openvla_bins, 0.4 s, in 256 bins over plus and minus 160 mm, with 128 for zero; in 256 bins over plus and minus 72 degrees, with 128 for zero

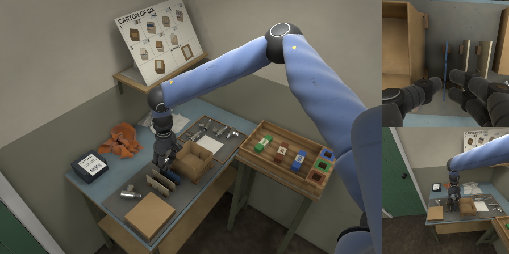R -102 160 1126, 2 74 67, -62 53 -57, 9, tips 0 -17 176, 15 15 178, -15 15 178. Base. Camera 988, 0 -75 -67

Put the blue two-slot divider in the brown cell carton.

130 151 146 129 128 128 15 128 128 128 128 128 128 128 128 128 128 128 128
